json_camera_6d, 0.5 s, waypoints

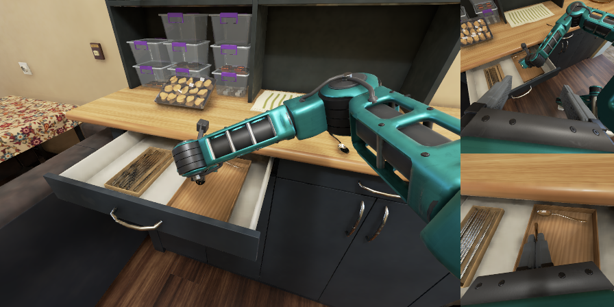R -83 34 608, -3 11 99, 100 -2 3, 5. L -239 -59 172, 57 21 80, 59 57 -57, 94. Camera 1243, 0 -82 -57
{"right": {"position": [-0.083, 0.034, 0.608], "rotation": [-0.024, -0.993, 0.114, 0.999, -0.021, 0.031], "gripper": 0.005}, "left": {"position": [-0.239, -0.059, 0.172], "rotation": [0.574, -0.795, -0.195, 0.591, 0.567, -0.574], "gripper": 0.094}}

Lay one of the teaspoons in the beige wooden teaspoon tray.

{"right": {"position": [-0.080, 0.056, 0.636], "rotation": [-0.025, -0.993, 0.115, 0.999, -0.021, 0.031], "gripper": 0.000}, "left": {"position": [-0.239, -0.059, 0.172], "rotation": [0.574, -0.795, -0.195, 0.590, 0.567, -0.574], "gripper": 0.094}}
